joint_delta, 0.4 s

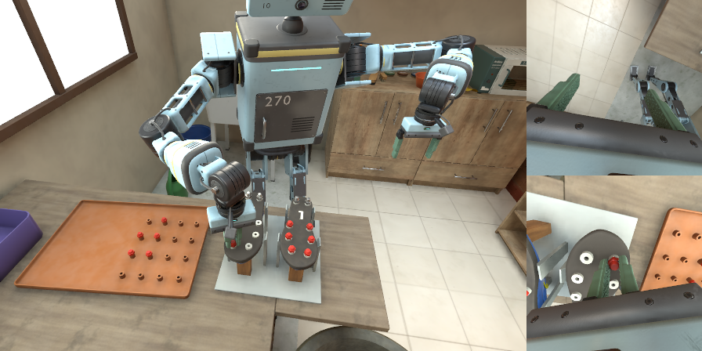R joints 81 39 -67 80 71 -97 32, 543 -278 156, -1 -1 -100, 10 -99 1, 16. L joints 130 67 -118 122 97 -83 40, 377 330 248, 0 1 -100, -20 -98 0, 100. Torso joints 495. Base. Camera 1040 -307 768, -77 17 -62, 20 98 1

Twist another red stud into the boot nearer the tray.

R483494529502479485894484 L501500501500500499500500 B500500500
